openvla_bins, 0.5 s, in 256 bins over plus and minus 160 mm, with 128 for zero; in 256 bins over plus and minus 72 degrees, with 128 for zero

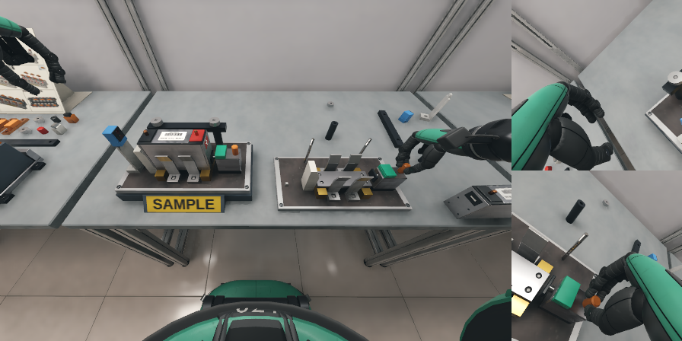R 381 -13 432, 3 61 79, 1 -79 61, 8, tips 15 33 124, 23 55 124, 6 57 125, -10 43 56, -22 42 51. L -436 -182 350, 0 62 79, -17 77 -61, 36, tips 15 -21 124, 24 -72 125, 7 -72 126, -10 -40 66, -22 -39 59. Base. Head 0 45. Camera 438, 0 -62 -79

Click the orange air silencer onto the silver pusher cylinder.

128 131 132 128 128 128 0 128 128 128 128 128 128 128 128 128 128 128 128 128 128 128 128 128 128 128 128 128 97 128 128 128 128 128 128 128 128 128 128 128 128 128 128 128 128 128 128 128 128
